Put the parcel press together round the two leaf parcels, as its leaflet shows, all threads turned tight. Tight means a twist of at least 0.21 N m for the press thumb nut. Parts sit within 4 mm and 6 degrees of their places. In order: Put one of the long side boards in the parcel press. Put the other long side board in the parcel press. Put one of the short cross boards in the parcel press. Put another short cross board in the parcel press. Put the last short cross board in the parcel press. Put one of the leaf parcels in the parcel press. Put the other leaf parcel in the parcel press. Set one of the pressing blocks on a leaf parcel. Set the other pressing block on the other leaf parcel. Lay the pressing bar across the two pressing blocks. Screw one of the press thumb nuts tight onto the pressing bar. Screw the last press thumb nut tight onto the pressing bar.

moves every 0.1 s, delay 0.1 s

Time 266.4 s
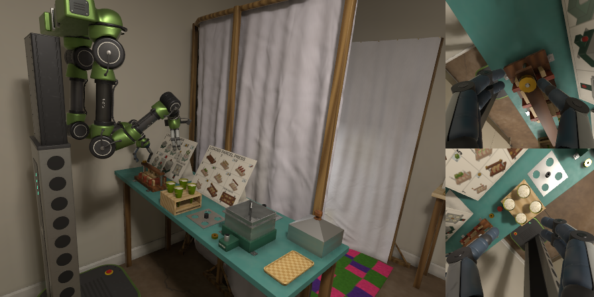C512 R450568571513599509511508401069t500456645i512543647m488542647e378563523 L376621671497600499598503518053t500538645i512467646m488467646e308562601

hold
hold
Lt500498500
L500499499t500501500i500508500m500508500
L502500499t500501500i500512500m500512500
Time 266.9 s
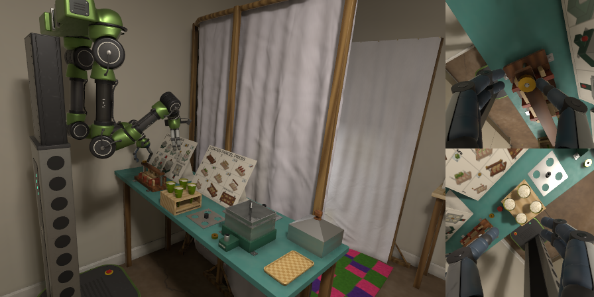C512 R450568571513599509511508401069t500456645i512543647m488542647e378563523 L377621671497600499598503518050t500535646i512468646m488468646e308562601

L505500499i500512500m500512500
L507500499i500512500m500512500
L508500499t500495500i500501500m500501500
L507500499t500486498i500505498m500505498
L505499499t500493500i500504500m500504500
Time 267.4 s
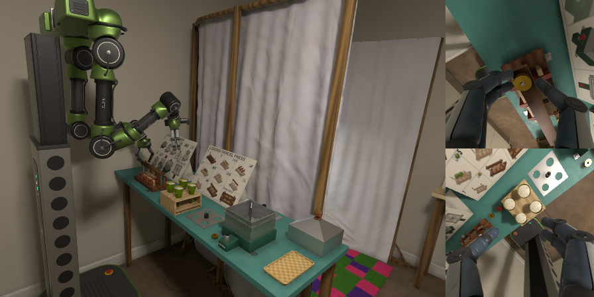C512 R450568571513599509511508401069t500456645i512543647m488542647e378563523 L379621671497600499598504518033t500531645i512481646m488481646e308563602

L503499499t500489500i500504500
Lt500490501i500498501m500498501
Lt500495499i500504499m500504499
Lt500490495i500511496m500510496
Lt500483491i500519492m500518492
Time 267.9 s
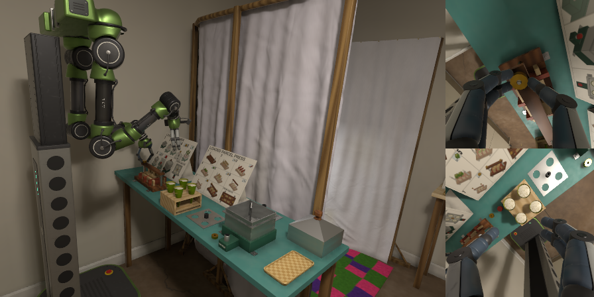C512 R450568571513599509511508401069t500456645i512543647m488542647e378563523 L380621671497600499598504518021t500521645i512482647m488483647e309563603

hold
Lt500482493i500519493m500519493
hold
L500499499500504500500
L500499499500508499500
L501499499500514499500
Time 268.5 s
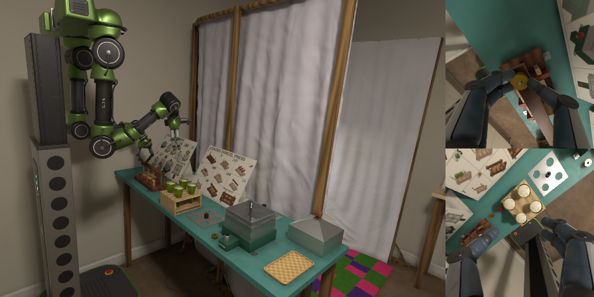C512 R450568571513599509511508401069t500456645i512543647m488542647e378563523 L380621671496600499599504515018t500520644i512484646m488485646e309563603

L501499499500519499500
L501499499500523500500
L501499499500525500500
L500499499500526500500
L500499499500525499500
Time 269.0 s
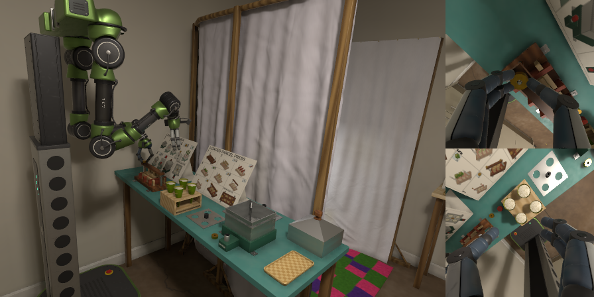C512 R450568571513599509511508401069t500456645i512543647m488542647e378563523 L380621671496600500599504486018t500520644i512484646m488485646e311563606

L500499499500521499500
L501499499500516499500
L501499499500512500500
L501499500500510500500
L501499500500510500500i500520492m500516494
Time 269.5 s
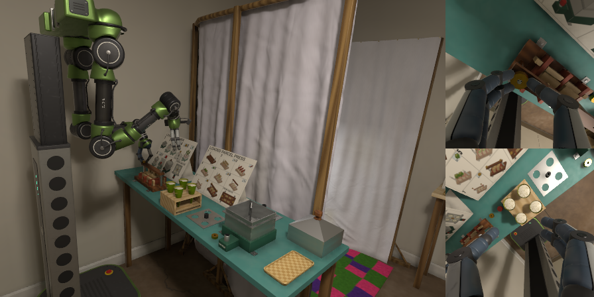C512 R450568571513599509511508401069t500456645i512543647m488542647e378563523 L380621671496600501594504465018t500520644i512483646m488486646e313563608

L501499500500510499500
L501499500500510499500
L500500499500500500500
hold
hold
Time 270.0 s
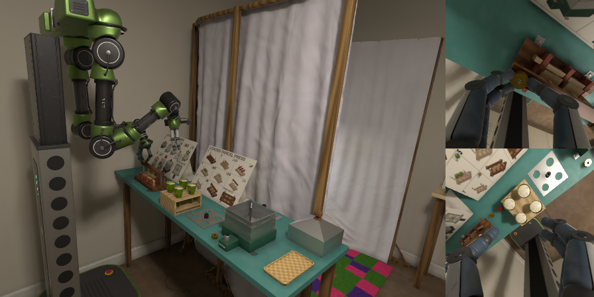C512 R450568571513599509511508401069t500456645i512543647m488542647e378563523 L380621671496600501592504460018t500520644i512483647m488486646e314563608

hold
hold
R501501498t500501500i500499500m500499500 Lt500483494m500515494
R507507490500501500500t500509500i500491500m500491500 L500499499t500492497i500510496m500507497
R515516480499503499500t500512500i500488500m500488500 Lt500501500i500500501m500500501
R527529465498505499500t500504500i500497500m500498500 L500498499t500501500i500498500m500498500
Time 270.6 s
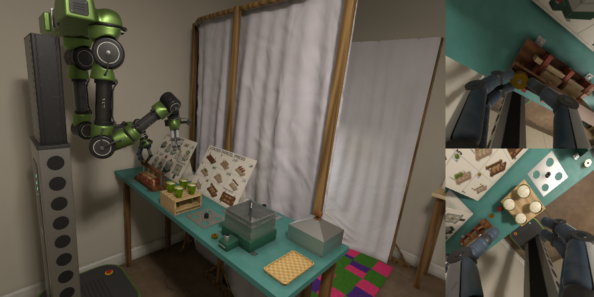C512 R451570570513599509511508401061t500460645i512539647m488539647e378563523 L380621671496600501592504461019t500520644i512483647m488485646e313563608

R536538453497506498500t500507499i500495499m500495499 Lt500502500i500497500m500497500
R543545445497507498500t500503500i500497500m500496500 L500498500t500503500i500497499m500496499
R546549441497507497500t500507499i500494499m500493499 L500495500t500509500i500490499m500488499
R547550439497508497500t500515497i500488498m500487498 L499484500t500508501i500490500m500486500
R548551438496508497500t500502500i500498500m500498500 L497470499501499499500t500505501i500493500
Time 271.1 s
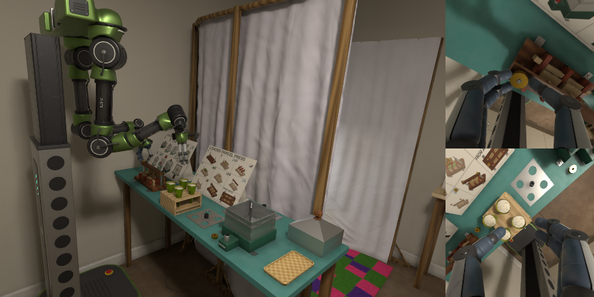C512 R467586550516599505502504400044t500470645i512531646m488530646e379563526 L380620671496600501592504461033t500527644i512476646m488477646e314563608

R547551438496508497500t500497501i500501501m500502501 L491450496502498497500t500501501i500498500m500496500
R548551438496508496500 L485432493503495496500
R547551438496508496500 L479419491504493494500m500502500
R548551438496508496500 L475413490505492493500
R547553439497507496500 L474416489505492492500
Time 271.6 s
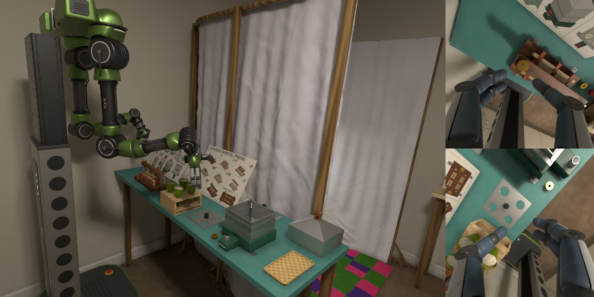C512 R486607525519598499491500400043t500470645i512530647m488530647e391563525 L376597669502600505594500466041t500529645i512471647m488471646e310563603

R546554442497507496500 L476423490505493493500
R540554449497506497500 L480439492504494494500
R533552458497505497500 L485454494503495496500
R521546471498504498500 L490472496
R511538484
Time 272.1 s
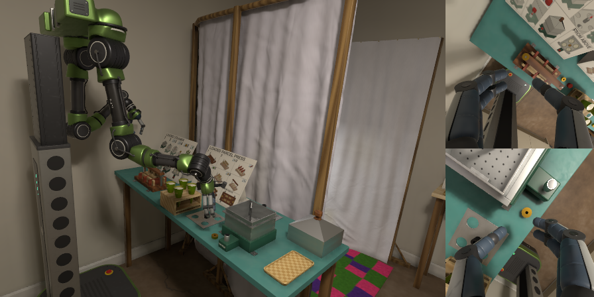C512 R502629504522597494483498402043t500469645i512530647m488530647e408560518 L368570666511599511596493474041t500529645i512471647m488472646e310563601

R504524493
R500512498
hold
R499500500
hold
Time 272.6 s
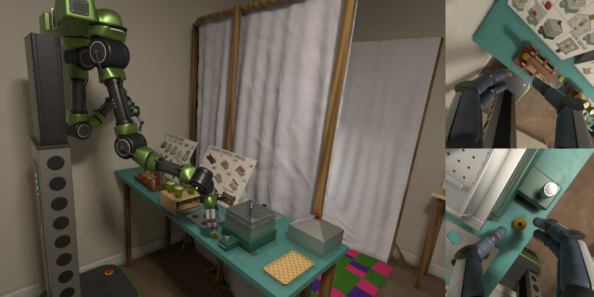C512 R504637501523597493481497402043t500469645i512530647m488530647e410560517 L367568666511599512597493475041t500529645i512471647m488472646e310563601

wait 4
R499499501 L498500501
hold
hold
L498500500
hold
hold
R498507500
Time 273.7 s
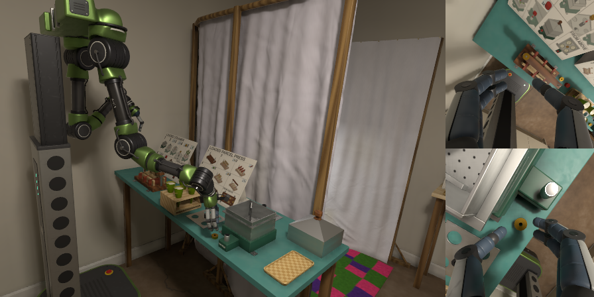C512 R504637501523597493481497402043t500469645i512530647m488530647e410560517 L367568666511599512597493475041t500529645i512471647m488472646e310563601

R498517500499500499500
R499525500
R499527500
R499524500
R498519500
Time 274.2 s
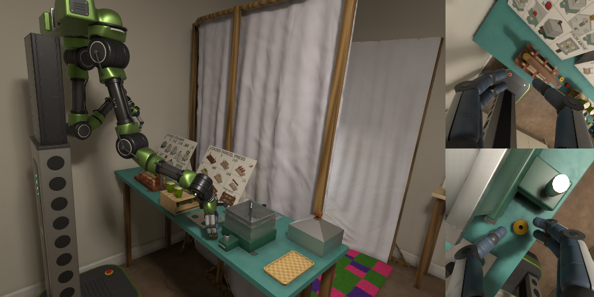C512 R504646501523597492481496402043t500469645i512530647m488530647e413559516 L367568666511599512597493475041t500529645i512471647m488472646e310563601

R499512500
R499505500500500500500
R499501500
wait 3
Rt500504500i500496500m500496500
Rt500512500i500488500m500488500
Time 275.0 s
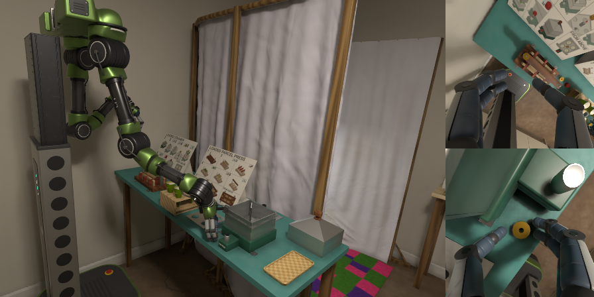C512 R504649501523597492481496402043t500469645i512530647m488530647e414558516 L367568666511599512597493475041t500529645i512471647m488472646e310563601

Ri500488500
Rt500510500i500489500m500488500
Rt500506499i500495499m500495499
Rt500513495i500490496m500491497
Rt500520490i500483493m500486494
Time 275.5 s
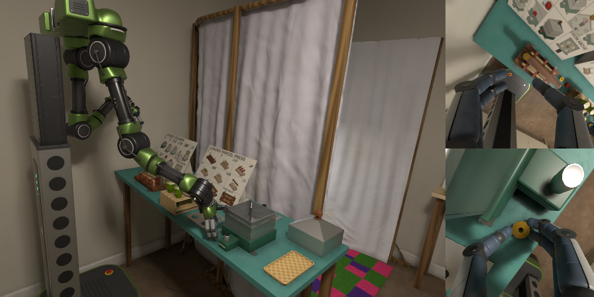C512 R504649501523597492481496402023t500480646i512520647m488520647e414558516 L367568666511599512597493475041t500529645i512471647m488472646e310563601

Rt500519491i500484493m500487495
Ri500482493m500486495
Rt500513495i500484495m500489497
hold
hold
R499486500t500514495
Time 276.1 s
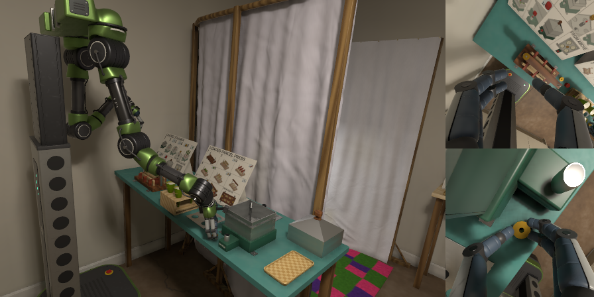C512 R504649501523597492481496402020t500482644i512520647m488519646e414558516 L367568666511599512597493475041t500529645i512471647m488472646e310563601

R498470501
R495448504
R490433511500499500500
R481428523t500517494i500483494m500488496
R472431535500498501500t500519492i500481493m500486495
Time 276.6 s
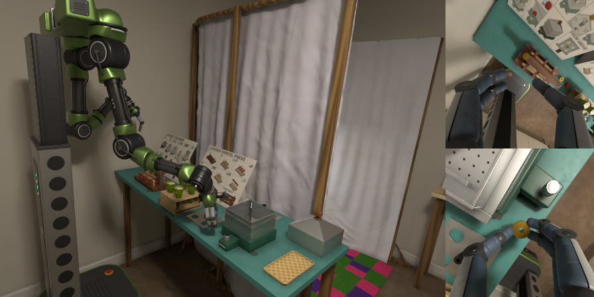C512 R502630505524597492482496402020t500482644i512520647m488518646e405561520 L367568666510599512597493475041t500529645i512471647m488472646e310563601

R463443548500496501500t500521491i500479492m500484494
R456456558500494501500
R451470565500492501500t500520491
R448479568500490502500i500480492m500485494
R447485569500488502500
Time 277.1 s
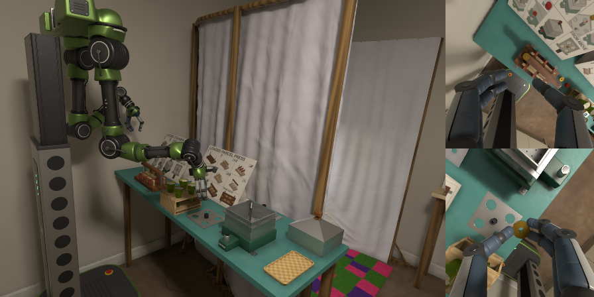C512 R486613528523597493490495401019t500482644i512519647m488518646e386563526 L367568666510599512597493475041t500529645i512471647m488472646e310563602

R446488570501486502500
R446489570501484502500
R447490570501482502500
R447490570501480502500
R447490570501478503500
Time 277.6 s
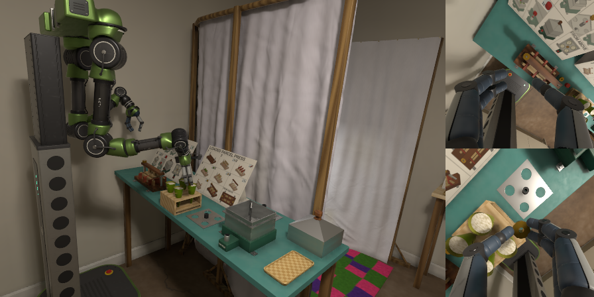C512 R466608557522598497512495401019t500482644i512519647m488518646e372562523 L367568666510599512597493475041t500529645i512471647m488472646e310563601

R447490569501477503500
R447490569501475503500
R448491568502473502500
R448491568502471502500
R449491567502469501500
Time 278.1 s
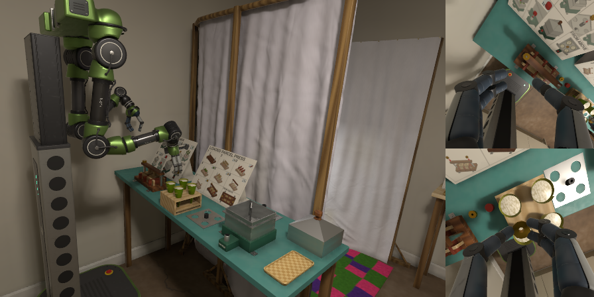C512 R446604585519598505545496411019t500482644i512519647m488518646e374562517 L367568666511599512597493475041t500529645i512471647m488472646e310563601

R449490567503468501500
R449492567503466500500
R450494566503466500500
R452500563503465499500
R456508558503467499500
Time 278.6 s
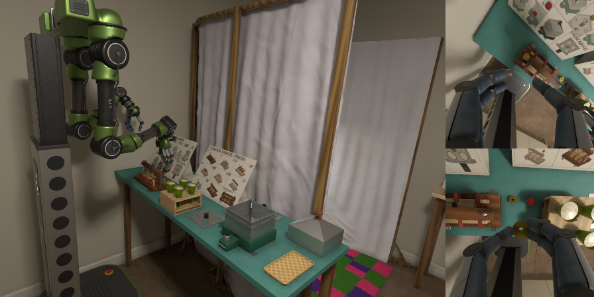C512 R427602612515598515580497440019t500482644i512519647m488518646e385563523 L367568666510599512597493475041t500529645i512471647m488472646e310563601

R463518548503472499500
R472527536503478499500
R482532522502486499500
R491531511
R496522504501497500500
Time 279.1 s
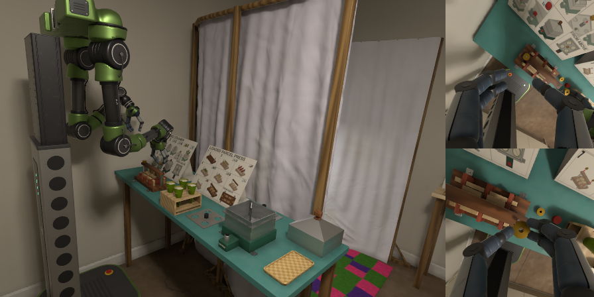C512 R417612627512597521594496465019t500482644i512519647m488518646e389563531 L367568666511599512597493475041t500529645i512471647m488472646e310563601

hold
Rt500517493i500481492m500487495
Rt500513496i500484494m500491497
hold
hold
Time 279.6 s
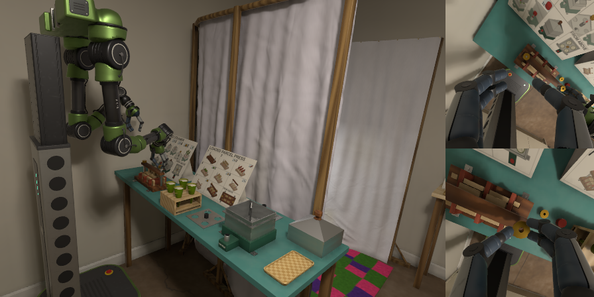C512 R416615627511597521594496466020t500481645i512519647m488518646e389563531 L367568666511599512597493475041t500529645i512471647m488472646e310563601

Rt500514495i500485494
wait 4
R500500499
hold
hold
Rt500513495i500486495m500492498
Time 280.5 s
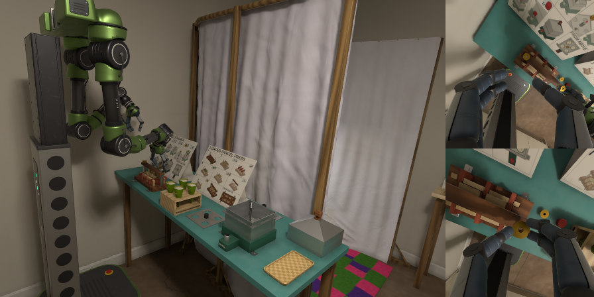C512 R416615627511597521594496466020t500481645i512519646m488518646e389563531 L367568666511599512597493475041t500529645i512471647m488472646e310563601

hold
hold
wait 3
R500500499
R500502499m500493497
R501505500
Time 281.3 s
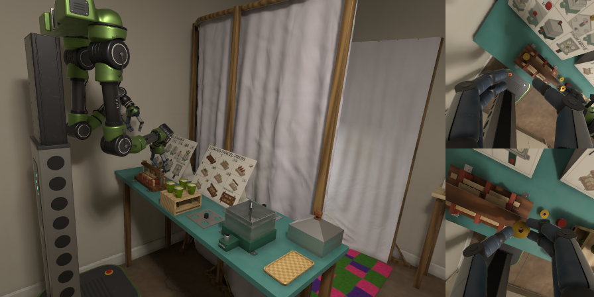C512 R416615627511597521594496466020t500481645i512519646m488518647e389563531 L367568666511599512597493475041t500529645i512471647m488472646e310563601

R501506500
R500507500
R500507499
R499507499
R499507499t500514495m500492498
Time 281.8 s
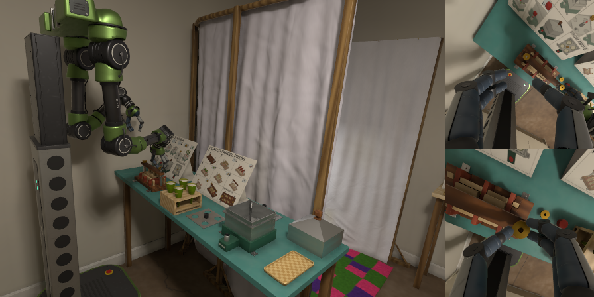C512 R417618627511597521594496466020t500481645i512519646m488518646e389563532 L367568666511599512597493475041t500529645i512471647m488472646e310563601

R499507499
R500506499
R500504500
Ri500484494m500490497
Rt500516493i500483493m500489496
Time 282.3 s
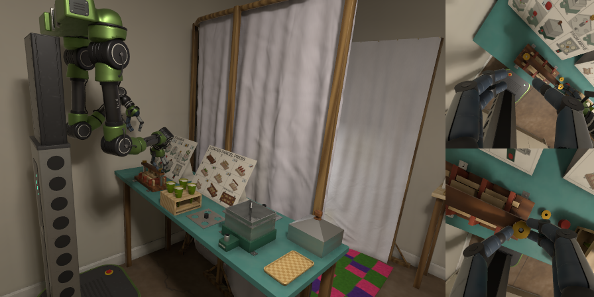C512 R417620627511597521594496466020t500482645i512519646m488518646e390563532 L367568666511599512596493475041t500529645i512471647m488472646e310563601

Rt500518493i500482493m500487496
Rt500519492i500481492m500487495
Rt500520491i500480492m500486495
Rt500511496i500489496m500492498
Rt500501500i500499500m500499500
R499501500t500498500i500501500m500501500
R499500500t500497500i500502500m500503500
R500500500497500501500t500497500i500503500m500504500
R500499501491500503500t500493500i500507500m500507500
